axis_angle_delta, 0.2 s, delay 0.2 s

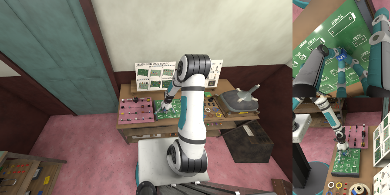R 493 -42 57, 0 0 -100, 100 -2 0, 12, tips 0 -14 145, 99 -32 140, 7 12 146, -7 12 145, -95 -31 143. Base. Camera 18 181 909, 61 -5 -79, -8 -100 0

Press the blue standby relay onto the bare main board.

position: 0.0 -0.1 0.4; rotation: -0.06 1.00 -0.03 0.1; gripper: 1.4; thumb: 0.0 -0.1 0.0; index: -0.1 0.0 0.1; middle: 0.0 0.1 0.0; ring: -0.1 0.1 0.0; little: 0.0 0.0 0.0
base: 0.0 0.0 0.0
